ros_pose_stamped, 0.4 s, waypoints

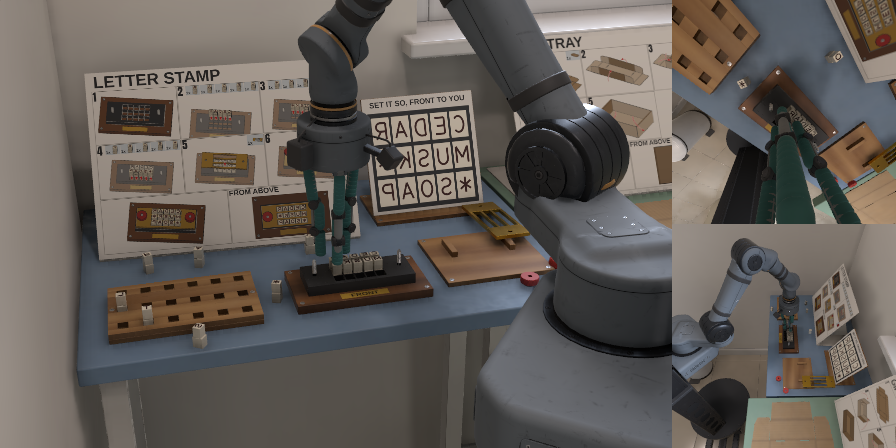R 499 -217 69, 2 -1 -100, 64 -77 2, 26. Base. Camera -56 813 658, 43 -80 -43, -89 -46 -2
pose: {position: {x: 0.4993, y: -0.2170, z: 0.0691}, orientation: {x: 0.941, y: 0.339, z: 0.008, w: 0.008}}
gripper: {position: 0.0257}
base: {forward: 0.0000, left: 0.0000, turn_left: 0.000}

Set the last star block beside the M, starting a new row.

pose: {position: {x: 0.5431, y: -0.1714, z: 0.0791}, orientation: {x: 0.975, y: 0.221, z: 0.007, w: 0.000}}
